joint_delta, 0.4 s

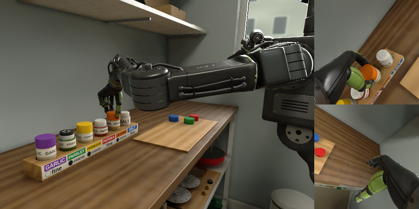R joints 87 78 -60 113 -101 85 -147, 453 -368 256, 0 -1 -100, 100 0 0, 96, tips 15 -12 123, 21 106 124, 4 106 125, -13 107 122, -28 104 102. L joints 72 56 -65 87 65 -65 24, 595 330 113, -1 0 -100, -99 10 1, 44, tips 14 -16 124, 24 -74 125, 6 -76 125, -10 -43 56, -22 -42 51. Torso joints 422. Base. Camera -132 811 333, 69 -69 -21, -70 -71 2

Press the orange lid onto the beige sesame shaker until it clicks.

L500503482499501518505505t500504500i500497500m500497500r500501500l500500500 B500500500
